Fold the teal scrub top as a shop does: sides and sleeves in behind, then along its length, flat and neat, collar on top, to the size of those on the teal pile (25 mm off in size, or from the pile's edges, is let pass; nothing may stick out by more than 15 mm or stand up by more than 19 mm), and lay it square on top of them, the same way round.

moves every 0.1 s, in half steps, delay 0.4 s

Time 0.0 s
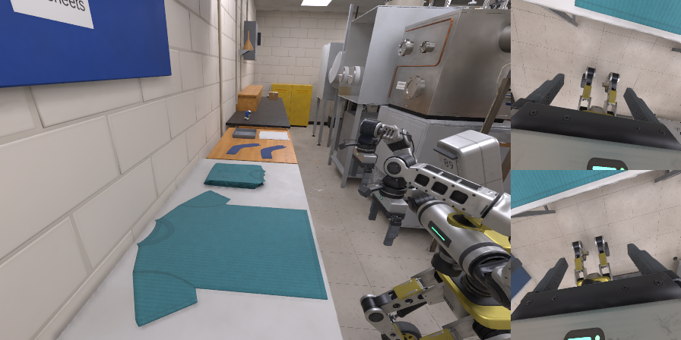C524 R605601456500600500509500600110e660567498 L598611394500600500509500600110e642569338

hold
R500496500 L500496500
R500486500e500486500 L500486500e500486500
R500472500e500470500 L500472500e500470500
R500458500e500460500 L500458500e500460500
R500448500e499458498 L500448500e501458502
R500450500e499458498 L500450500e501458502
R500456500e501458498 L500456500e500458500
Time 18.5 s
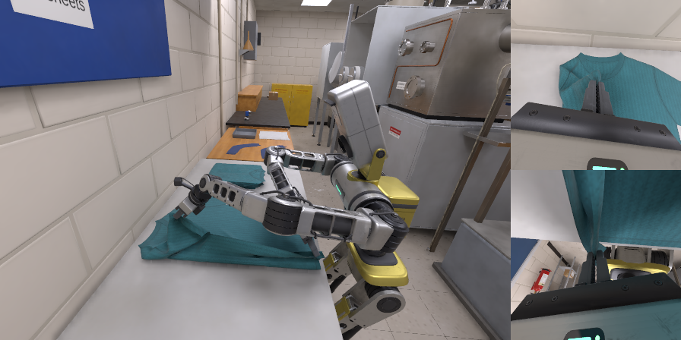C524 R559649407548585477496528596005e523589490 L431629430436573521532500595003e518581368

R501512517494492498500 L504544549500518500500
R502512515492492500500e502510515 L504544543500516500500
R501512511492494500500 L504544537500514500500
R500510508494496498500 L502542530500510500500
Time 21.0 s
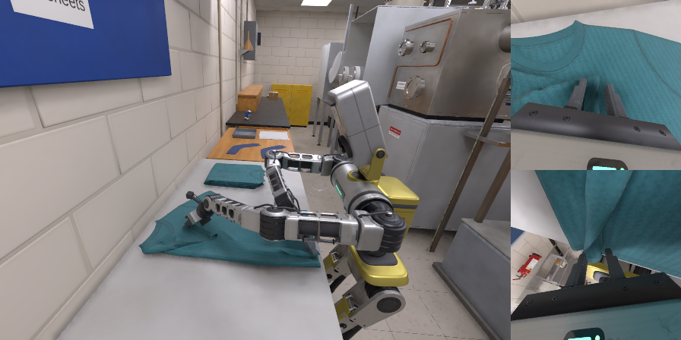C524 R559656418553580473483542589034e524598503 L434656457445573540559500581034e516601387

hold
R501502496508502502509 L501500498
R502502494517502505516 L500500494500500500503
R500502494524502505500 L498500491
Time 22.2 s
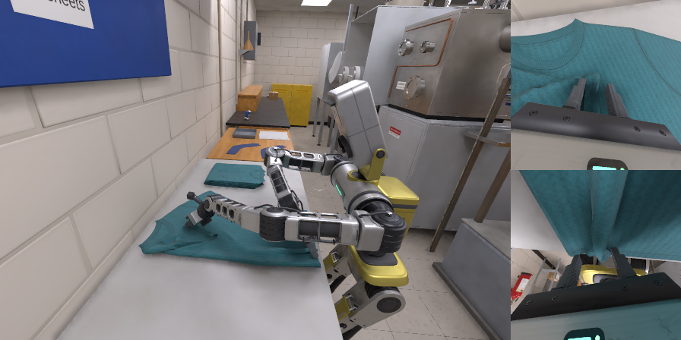C524 R559656418549587492485517597055e523591492 L435657456445573540559500581037e516601386

R501504504522508502500 L501504502500500500497
R500504506 L505504506
R501504511506502500500 L506502508500500500496
R500502521 L510500517
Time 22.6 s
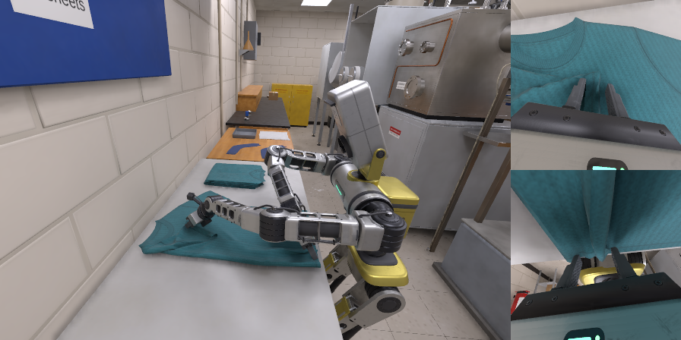C524 R559656418547588506490498599055e524587483 L435657456445573540559500581037e516601385

R502502530500500500500 L514500523
R500502535 L515500527
R500502537 L515500527500500500496
R500500535e501490532 L514500525
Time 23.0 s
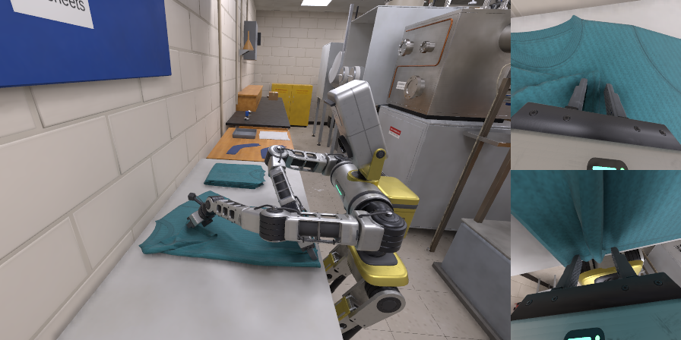C524 R559657420546588513493489599055e524586480 L436658457445573540559500581032e516602386

R501500532e502488528 L514500523
R502500528 L513500520
R500500527 L513502520500500500497
R500500527 L512502522
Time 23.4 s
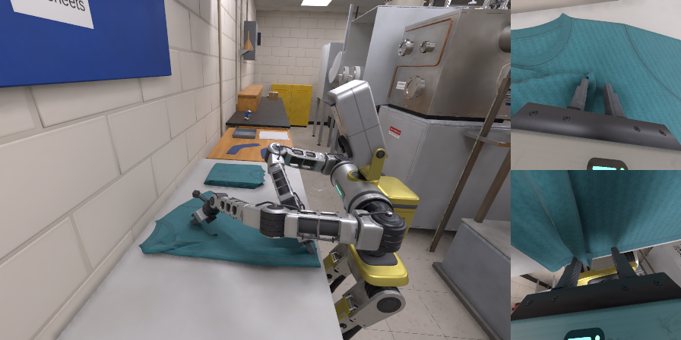C524 R559658427546588512494490599055e524585487 L439658463445573540559500581028e517601389

R500500527 L510500522
R501500525 L511500520
R502500523 L511500518
R500500515 L505500510
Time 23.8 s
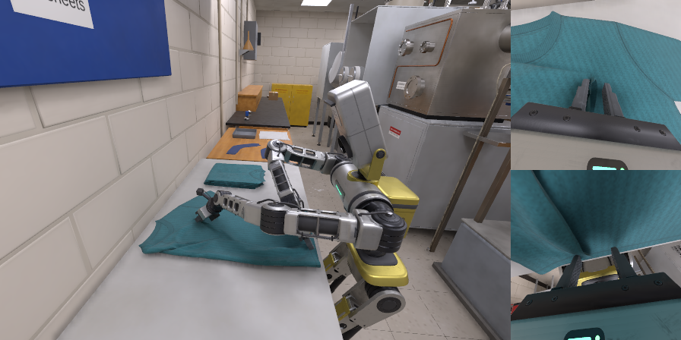C524 R559658433546588512493490599055e524583493 L442658468445573540559500581025e517601392

L501500504
hold
hold
R500488506 L502488501
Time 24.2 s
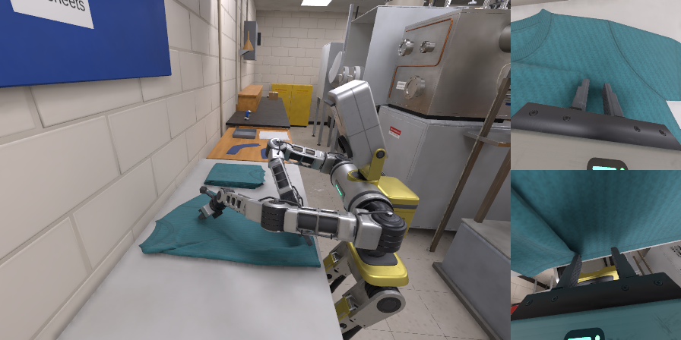C524 R560658439546588512493490599055e525583498 L444658472445573540559500581025e518601395

R499474512 L502476499
R499466516 L502468499
R497462518 L504468499
R496462522 L506468500
R494462527e516474532 L506466500
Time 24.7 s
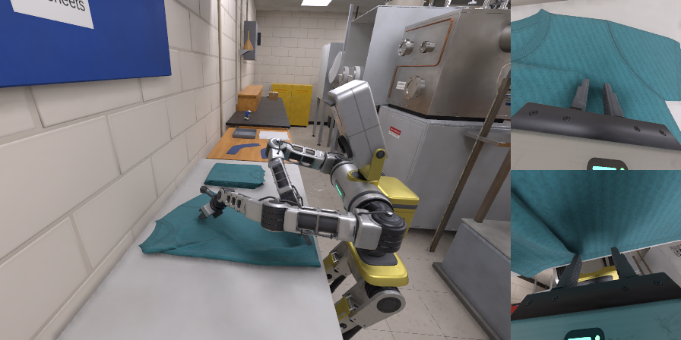C524 R559657439546588513493489599055e525582499 L444657472445573540559500581025e518600395

R492460533 L509464498
R491456537499500502500 L509462496e501464488
R488452542499502504500 L512458495499498498500e500466492
R482450549500504506503 L512456493499498498504e501468488
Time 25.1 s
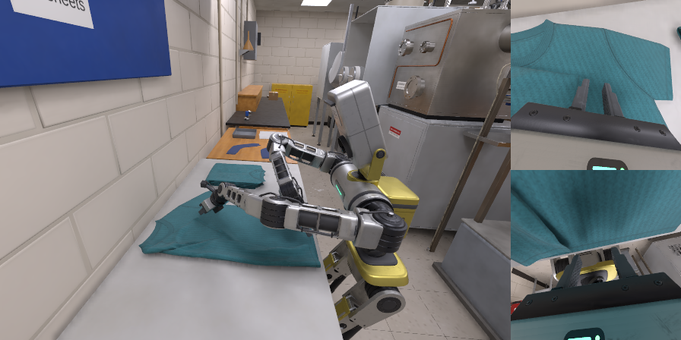C524 R559649443546588512493490599055e527578505 L445650472445573540559500581025e517596393

R477448556502504509500 L515454490499496496500
R472448561500504513500 L518454487497496495507
R468448566500506515500 L519454485495496494500
R463450568499508516500 L520456483496494493505
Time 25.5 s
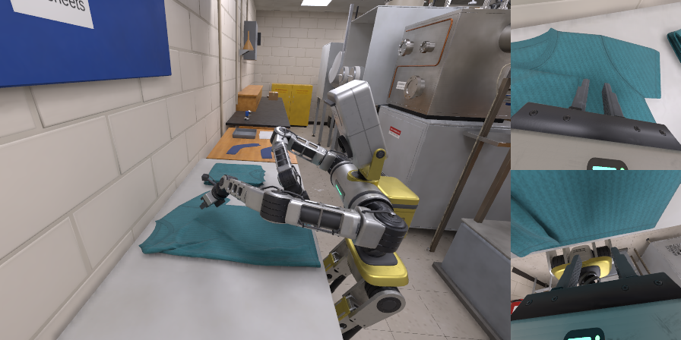C524 R557639451545589511494490599055e533572515 L447642471445574539558500581025e517589391

R460454572499508518500e566490565 L521460479496492491500
R456458573498508520500 L523464478495492490505
R454462572500510523500 L523468478494492492500
R454468572499510525500 L521472479494490492506
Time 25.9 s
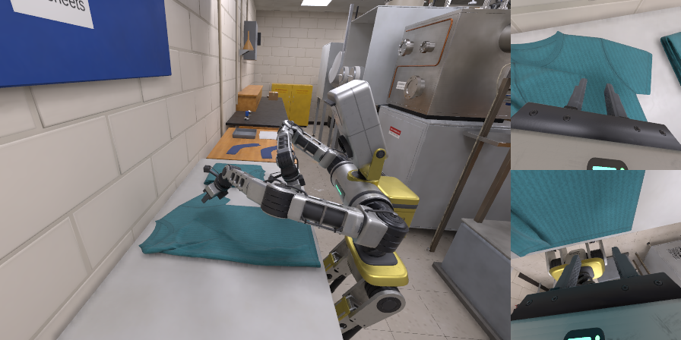C524 R551628464537592509499490600058e543568529 L451632468446576536556500583033e518582387

R455474570499510525500 L519478476495490490500
R456478566500510523500 L521482479495492490504
R460484559500510521500 L519486478494492492500
R462486553499510518500e539514524 L516490480496492493503
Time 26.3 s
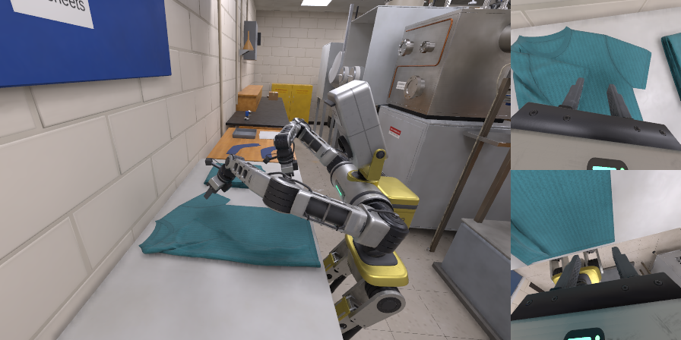C524 R543620478525597506506492600058e557568543 L455625464449580531552499586043e519576384

R467490549499508516500 L513494483496494493500
R469492543499506516503 L513496485496494493503
R472494540500506515500 L512496487497494495500
R475496534500506513500 L512496487497496495500
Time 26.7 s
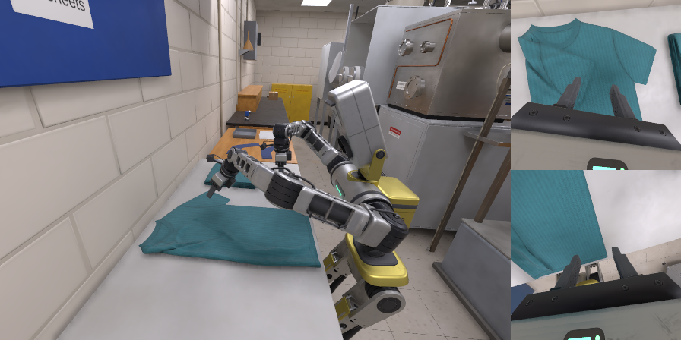C524 R533614494507600503516496599058e567573551 L460620459453585524545500589053e521572383

R486498521500504508500
hold
hold
hold
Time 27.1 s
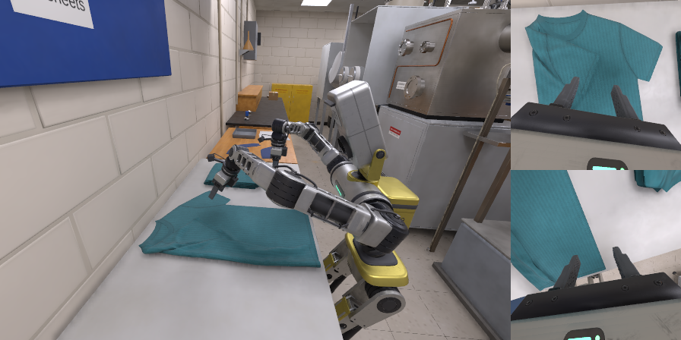C524 R526612503495600502521499598061e574576555 L463619456456587520541500591059e521570381

hold
R483500508503502505497 L520502497497496495500
R466500515504504509500 L537502496496492491497
R461500520503504511500 L545500496495492488500
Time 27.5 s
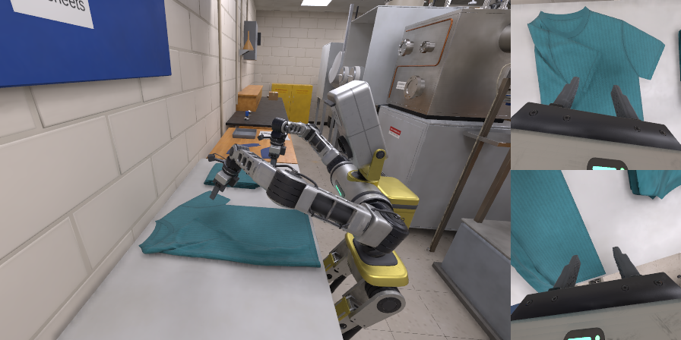C524 R524612506492600502523500597061e575577556 L464619455457588519540500592059e521569381

R458500521503504511500 L545502494496492486500
R456500521503504511500 L549502496496492486500
R456502521504506514497 L551500496496492486500
R452500523504506514500e497492497 L554500499494492484500
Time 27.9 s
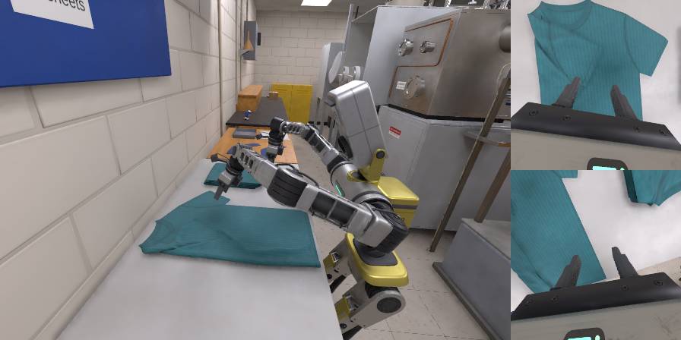C524 R520612508488599504525500597058e575577556 L469619454460590516537500593056e522568381

R449500525504506514500e495492496 L556502500494490484496
R445500524506506516500 L560502501494488484500
R443504523506508516497 L566502503495488482496
R439502524506508516500 L569502506495488480500e507488510
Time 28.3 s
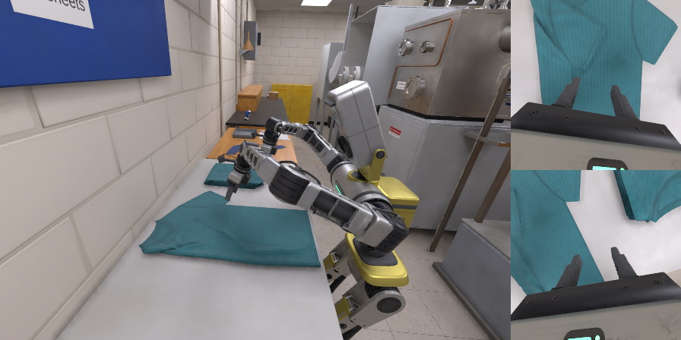C524 R510612513479597507529500596055e573578556 L479619453469594511531500595056e523566380

R437502523506508516500 L569502506496488478500
R435502523506508516500 L571500506496488478500
R432504520506510516500 L575500507496488478500
R430506517507510519500 L576500510496486478500
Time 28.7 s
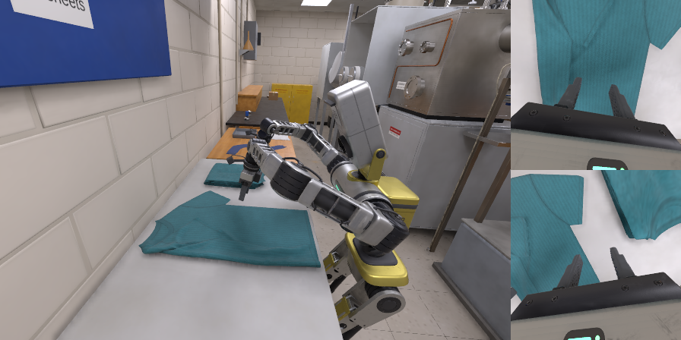C524 R498612518469594512534499594052e571577555 L493619454480598505523500597051e524564382

R430508513507510519500 L576502512497486476500
R426516510508512517500 L577508516497486474500
R423526507508512517500e458498473 L575516520500484473500e497510518
R421540506510514517500e455502470 L574526526500484473500e496514520
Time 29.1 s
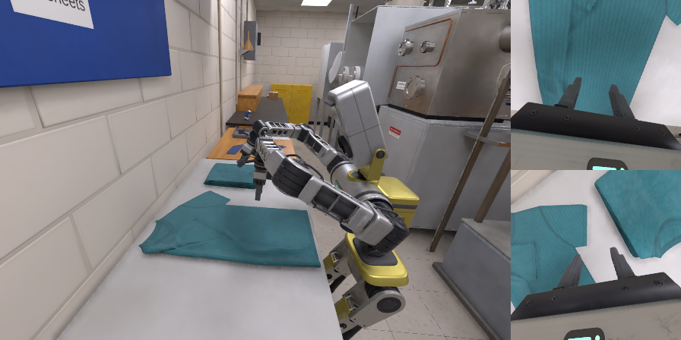C524 R484613523459589518540500592052e566577552 L509619455496600501513500599051e525563384

R424550505510514517500 L573534530500484473500
R428560504508514515500 L569540535501484475500
R435564502507512512500 L564544537503486476500
R446562501507510510500 L560544536502488480500
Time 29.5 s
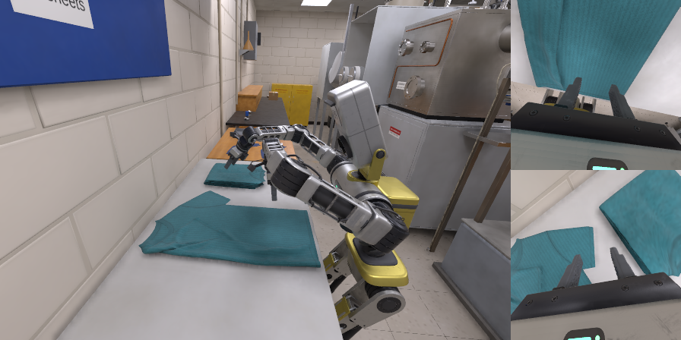C524 R468617525450583527548500588052e558577548 L525622459515599500502500600051e525564387

R454558501506506508497 L554544537501490484500
R466550503503504505497 L550540537502492486500
R476544503 L544538536503494490497
R482538503 L538534534502494492500
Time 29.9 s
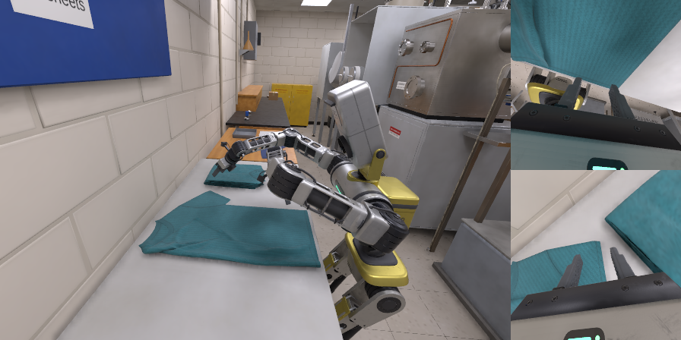C524 R453630526446576537556500583052e547581540 L540631467532595503491500600051e523570392

R485534502 L536534533502496492500
R486532504 L532532532502496494500
R488530505500500500496 L528532533501496496497e510516536
R490526505 L524530532501498496500
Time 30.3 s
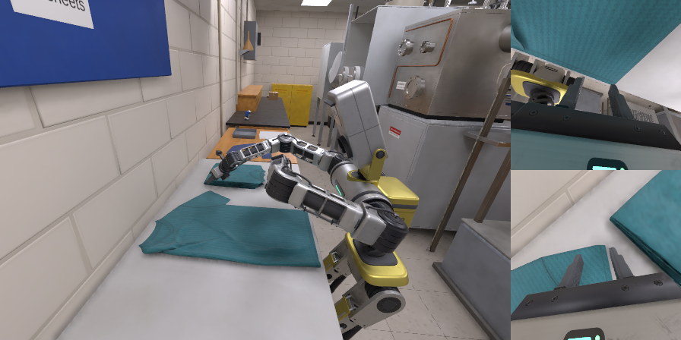C524 R446640526445573540558499581049e541586535 L550639474540591506485500599048e522577399

R492524506 L523528530501498496500
R494522505 L519528526501498496500
R497522503499498502497 L517526526501498498497
R498520506 L517524526
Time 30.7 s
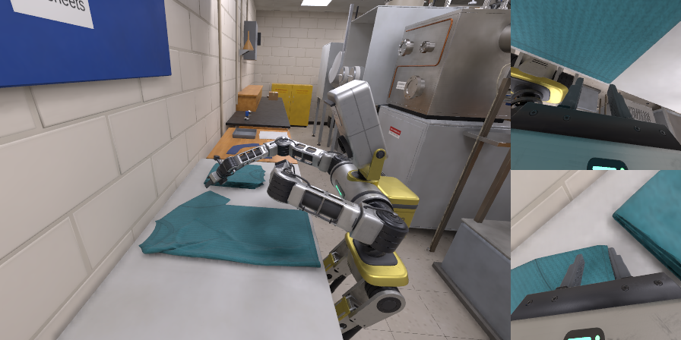C524 R443647527445573540558499581045e538590532 L557646481544590507483500598045e524582406

R500518506500500500500 L514524525e508530521
R499518504 L508522517e502540509
R498518499 L505520506e498540501
R498520499 L503520503e497538497
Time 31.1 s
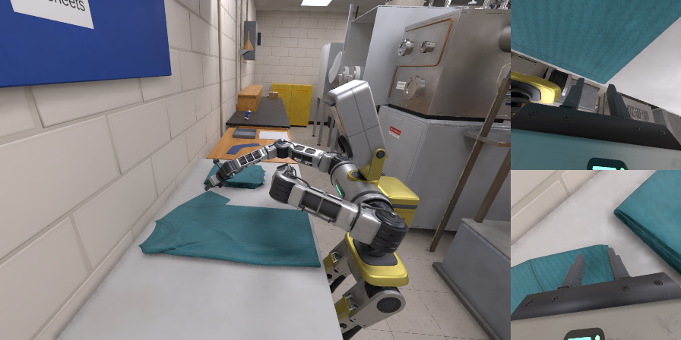C524 R442652528444573540558500582042e537592532 L561652487546588508481501598042e526586412

R498522499 L503522503e498536499
R498520501e501510498 L503520503e501532498
R499518502e499506496 L502516501e501530498
Re495496494 L502508501
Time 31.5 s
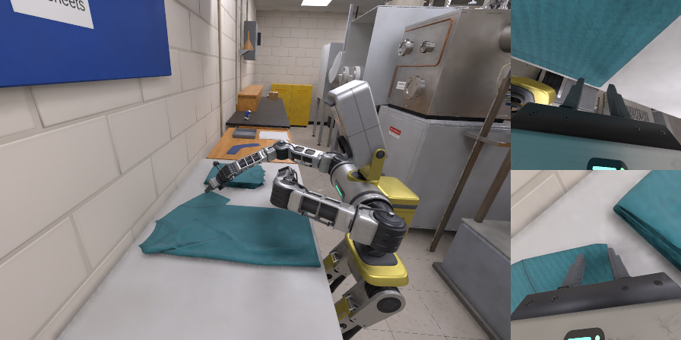C524 R442656529444573540558500581042e537594531 L563657490546588508481500598042e527594416

R501506498
L500504500500500500500
hold
R501504498500500500491 L500504500500500500490
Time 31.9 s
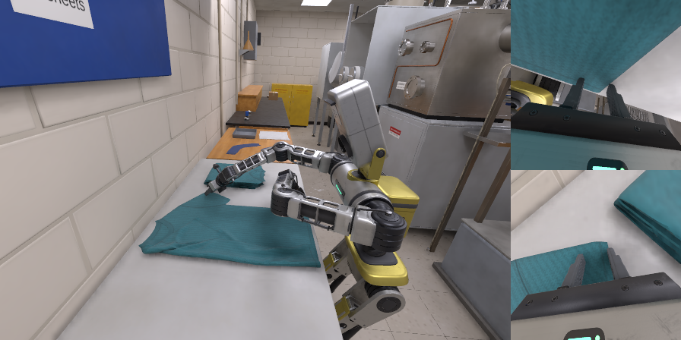C524 R441660529444573540558500581042e536596530 L563660491546588508481500598042e527601415

R499504498 L501504496500500500490
R495506494498500499495 L500506492500500500495
R494506492 L500506492
R496506493501500498493 L500506492500500500494
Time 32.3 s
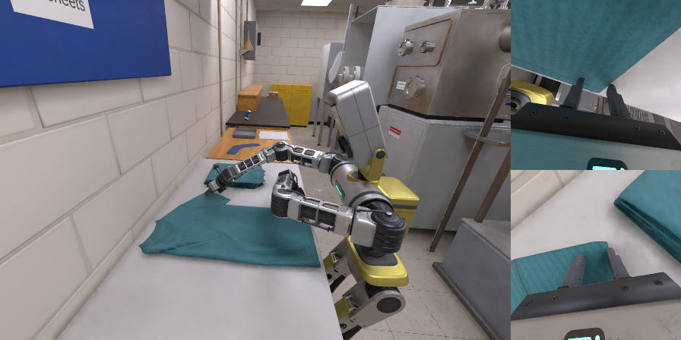C524 R441660529444573540558500581042e536596530 L563660491546588509481500598042e527602415

R495506494 L500506492
R497506495498500499494 L500506492500500500494
R497506495 L502506492
R497506495498500499494 L502506494499500502494
